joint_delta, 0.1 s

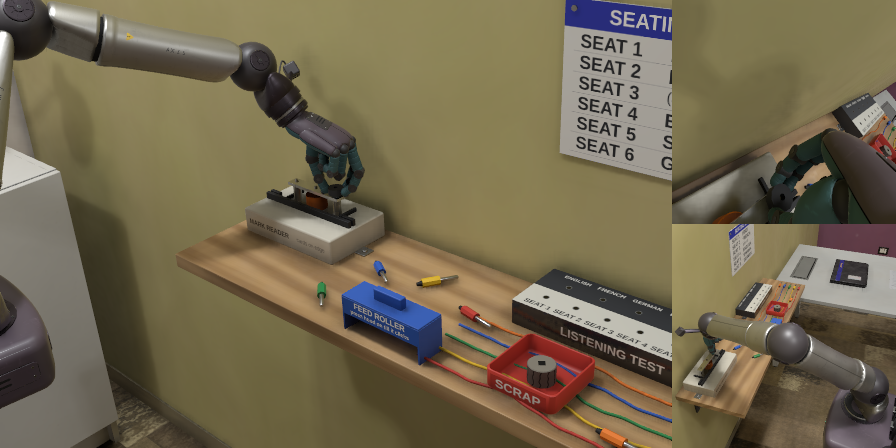R joints -38 51 -54 79 12 42 52, 668 -19 96, 0 0 -100, 60 -80 0, 18, tips 12 30 124, 24 61 125, 7 65 126, -10 41 57, -22 41 51. Torso joints 645. Base. Camera -115 -1101 701, 52 72 -45, 79 -61 -8

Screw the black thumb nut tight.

R499501497501500503504485t506517495i499494498m499488496r499500500l500501499 B500500500
